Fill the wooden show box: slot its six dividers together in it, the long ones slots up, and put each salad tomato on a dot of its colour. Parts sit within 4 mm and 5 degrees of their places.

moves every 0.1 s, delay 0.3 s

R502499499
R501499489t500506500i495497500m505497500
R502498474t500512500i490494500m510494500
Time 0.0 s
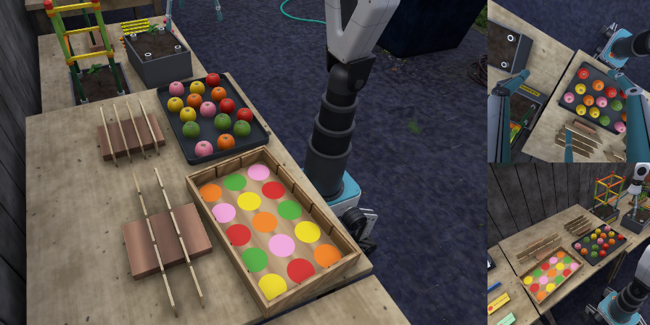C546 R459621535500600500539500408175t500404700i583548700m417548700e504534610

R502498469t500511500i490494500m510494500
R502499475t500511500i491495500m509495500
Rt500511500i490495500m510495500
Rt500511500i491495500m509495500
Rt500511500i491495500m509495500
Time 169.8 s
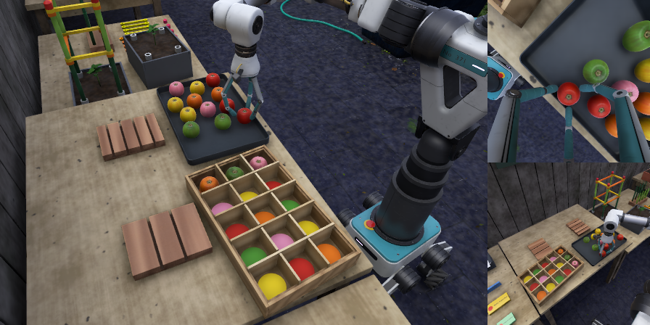C546 R503671477500600500432500574052t500467700i528516699m472516699e547598554

Rt500505500i496498500m504497500
Rt500502500i498499500m501499500
Rt500505498i493496498m507496498
Rt500510497i488492496m512493496
Ri487492496m513493496
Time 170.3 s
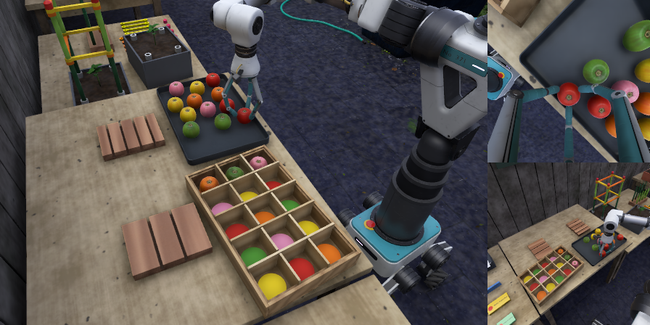C546 R503671477500600500432500574044t500472700i525515700m475514700e547598554

hold
Ri488493497
Rm511493497
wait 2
R502490499
R502480499
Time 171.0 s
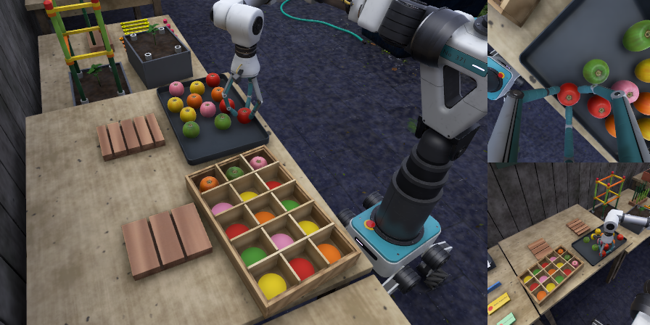C546 R503671477500600500432500574041t500473699i524514699m477514699e547598554

R503465495500502500500
R504455489500503500500
R508454474500506500500e483483485
R512460459500508500500e475479475
R516473445501510500500e469475465
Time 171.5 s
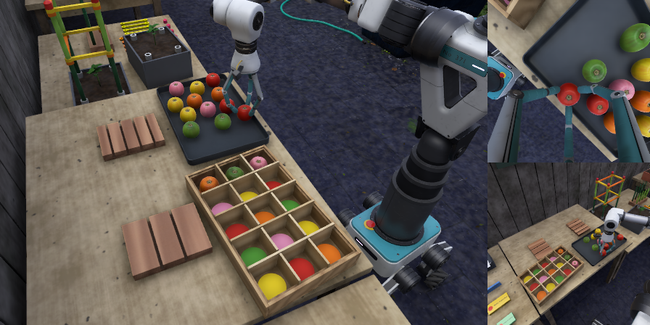C546 R503665476500600500433500574041t500473699i523514699m476514699e546597554

R518484436501512500500e466475458
R519492431500513500500e467476452
R521496429499513500500e468477449
R521498429499512500500e469479445
R521498429500512500500e470481442
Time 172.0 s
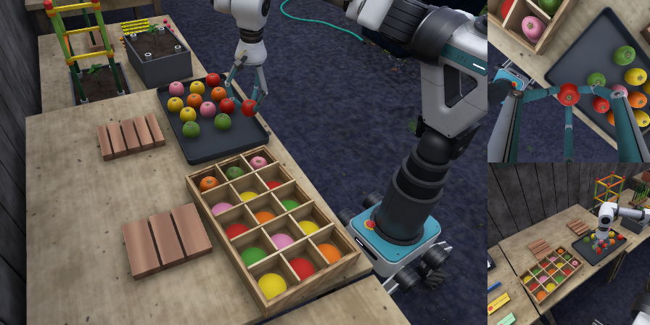C546 R507653458500600500443499582041t500473699i523514699m476514699e534588540

R521498429500512500500e473482439
R521499429499513500500e477485437
R521500430499512500500e481488437
R520503432499512500500e485489438
R518509440499511500500
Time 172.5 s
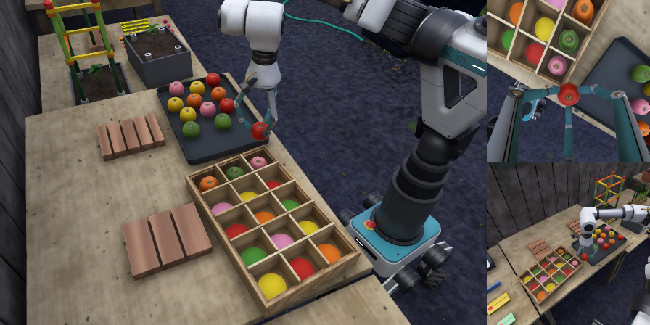C546 R514653430500600501457499590041t500473699i523514699m476514699e522579515

R514517451499510500500
R510525469499507500500
R506531484499505500500
R503529494
R502522498
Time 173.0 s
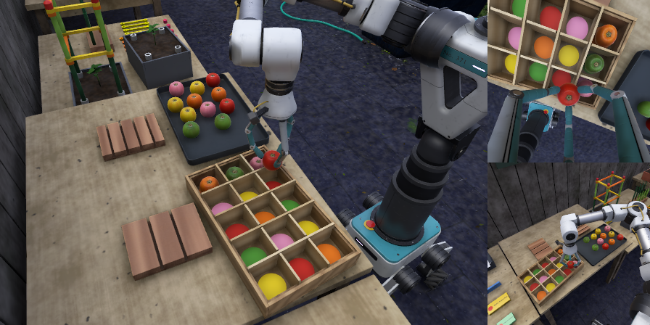C546 R521657406500600501472500596041t500473699i523514699m476514699e517577493

R501513500
R501506500
R502503500
R502501500t500507499i492495498m509495498
Rt500502499i497498499m503498499
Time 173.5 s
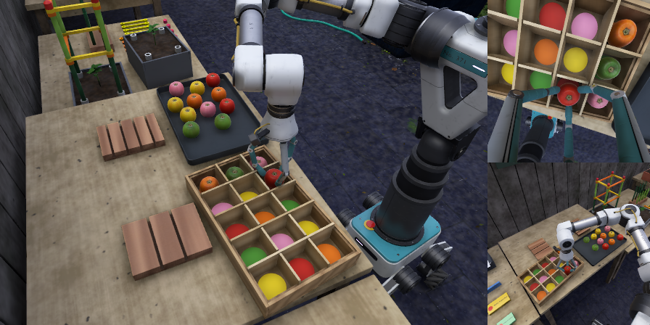C546 R521666404500600500475500597041t500473699i523514699m476514699e515581492

Rt500499500i501500500m499500500
R501497500t500498500i501501500m499500500
R501495500t500496500i504502500m497502500
R501495500i503502500
hold
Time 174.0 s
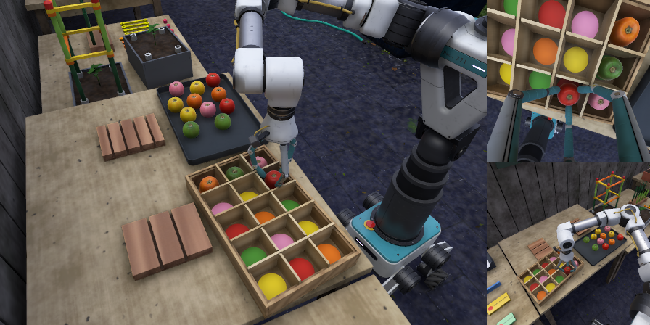C546 R521667404500600500475500597041t500473699i523513699m476513699e515581492

Rt500498501
Rt500497501
hold
hold
R503495498501507502500t500504501i496498501m504498501
R504492497502514503500i492495501m508495501
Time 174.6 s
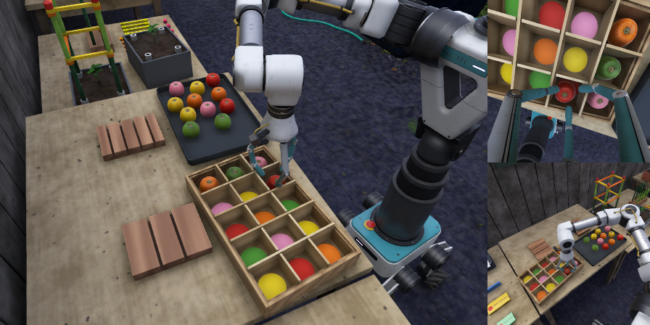C546 R521666404500600500475500597047t500471699i526515699m474515699e516580492

R505493496503519504500t500505500i496498500m504498500
R505498496503521504500t500505500i496498500m504497500e501492485
R504502496504522504500t500506498i494497498m505497498e501491485
R504504496504522504500t500502500i498499500m502499500
R504503496504522504500
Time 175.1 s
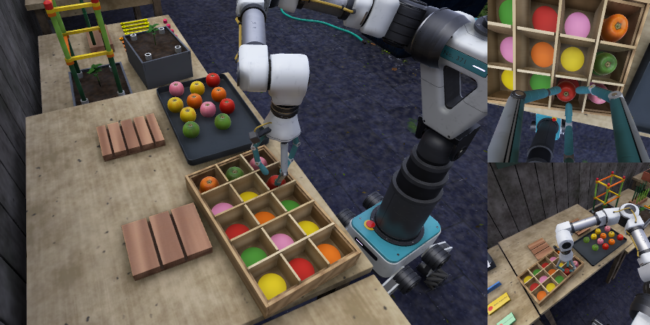C546 R522665403497600503491497600034t500477700i520512700m480512700e516578489

R504502496503522505500
R504501496503522505500
R505500496503522505500
R505500496503523504500
R504500496503522504500
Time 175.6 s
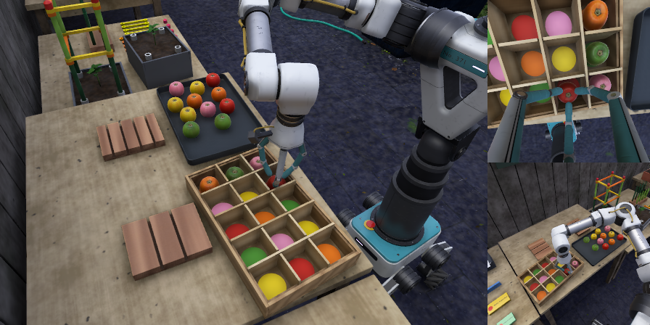C546 R523666402493599509522493597029t500479700i518511700m482511699e516575482

R503501497503516503500
R502503498
R501502500
R499501501
R497500502
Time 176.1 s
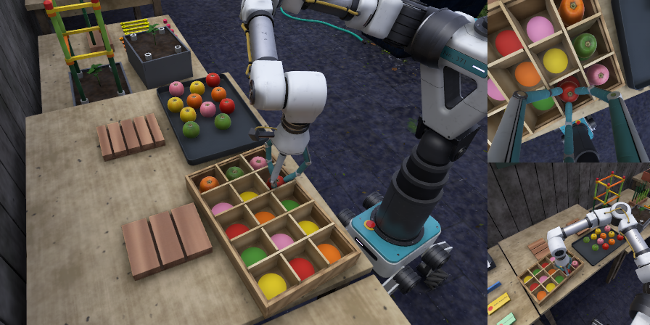C546 R524667401491598515546491588029t500479700i518511700m482511699e517574476

R496500502
R496500502
R497499502
R498498501
R499497500
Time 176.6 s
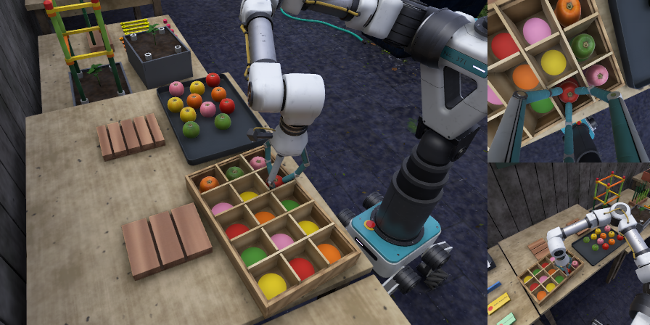C546 R522667402491598515547490588029t500479700i518511700m482511699e516574476

R500494500
R501492500
hold
hold
hold
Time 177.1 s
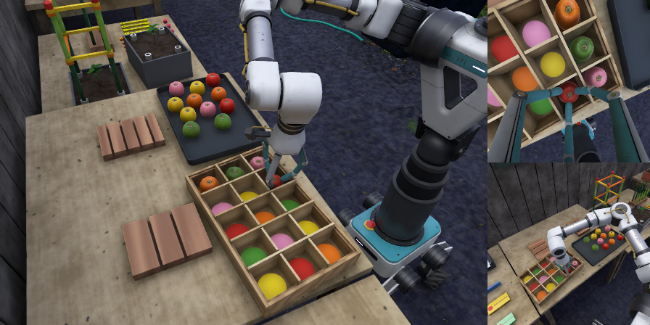C546 R521666402491598515547490588030t500479700i518511700m482511700e517574477

hold
R500489501t500498500i503501500m498501500
R497481505t500492500i507504500m493504500
R485478518499502500500t500489500i509505500m491505500e501492526
R473481533498503499500i507504500m493504500
R461487546497504499500
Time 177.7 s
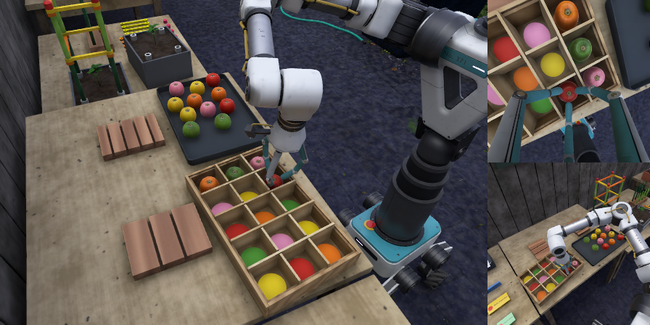C546 R521663403491598515546490588036t500475700i521512700m479512700e517573478

R455492554496505498500
R451496558496505499500
R451498559497506499500e509515561
R450498559497506499500e512512557
R450499559497506499500
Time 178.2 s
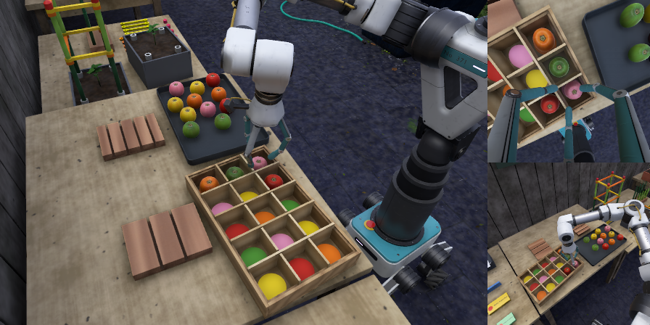C546 R507659419494599511551493586052t500467700i528516700m472516700e518574499

R450499559497505499500
R451499559497505499500
R451498559497505499500
R451498559497506499500
R450498559497506499500e511512527
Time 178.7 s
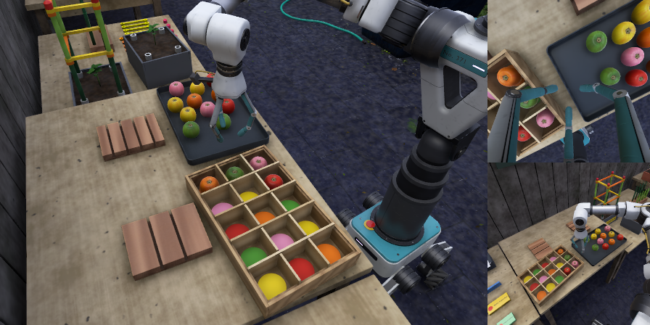C546 R487659442497600507557496582052t500467700i528516700m472516700e523580520

R451499559497506499500e509510521
R453501557497505499500e507508515
R456503553498505500500
R465510543498504500500
R475516531499503500500
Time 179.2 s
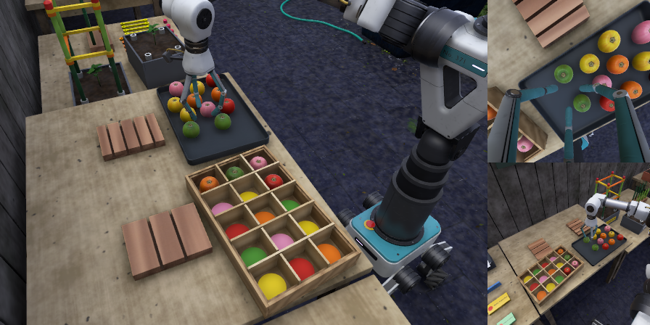C546 R467659465500600502563498577052t500467700i528516700m472516700e528584530

R486519518499502500500
R494517508
R499511503
R501505500
hold
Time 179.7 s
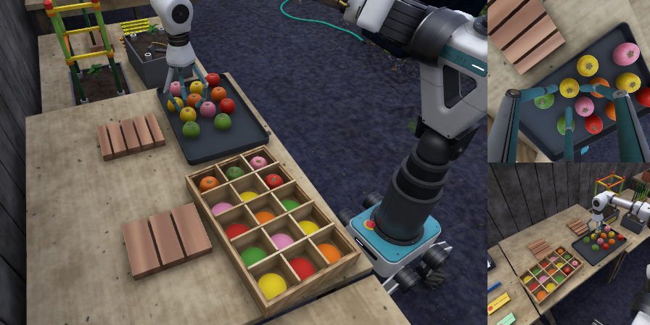C546 R457665477501600500566500575052t500467700i528516700m472516700e528588532

hold
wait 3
R502504499
R503510499
R503513499
R503512499
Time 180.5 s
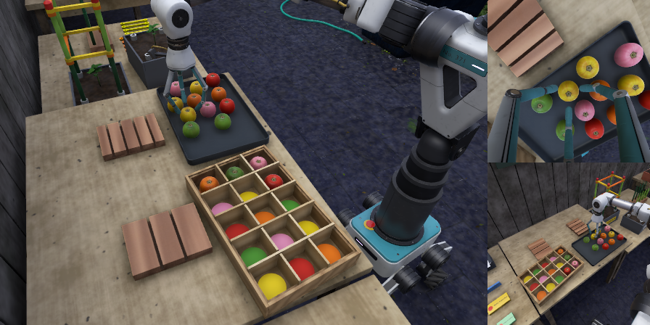C546 R457666477500600500567500575052t500467700i528516700m472516700e528588532

R502508499
hold
hold
Rt500504500i497499500m503498500
Rt500506500i495497500m505497500
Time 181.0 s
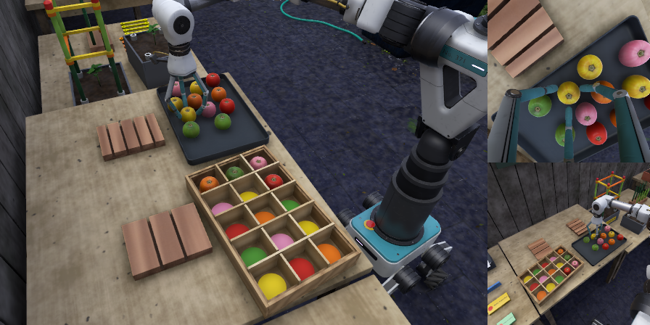C546 R457671477500600500567500575052t500467700i528516700m472516700e528590532

Rt500506500
Rt500501500i495497500m505497500
Rt500503499i497498499m503498499
Rt500508498i492495498m508495498
Rt500512497i487492496m513493496
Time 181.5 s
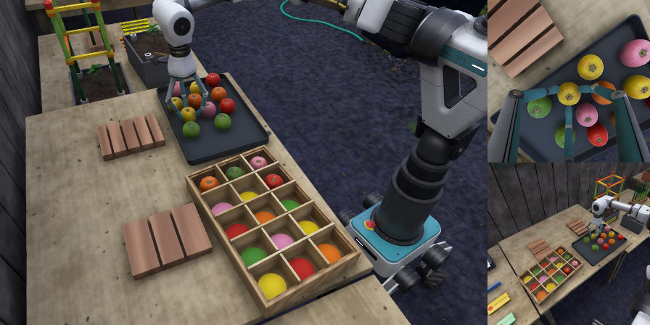C546 R457671477500600500567500575042t500473699i524514700m477513700e528590532

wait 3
R501490500
R502480499
R503465496
R507455491500501501500
R514454479500503500500e498484494
R522460466500505500500e498483490
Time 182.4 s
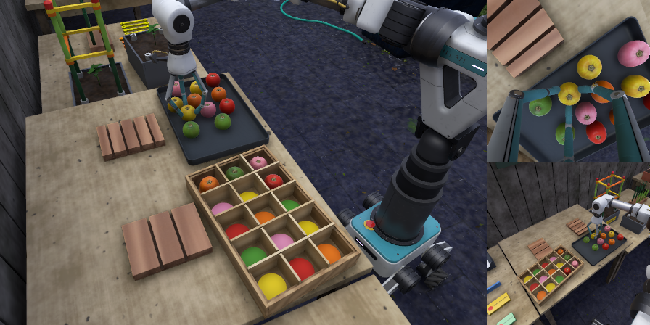C546 R457667477500600500567500575041t500474699i524514700m477513699e528589532

R530472453500506500500
R535483445501506500500
R537491441500506500500
R538496439500506500500
R539498438500507500500e488492471
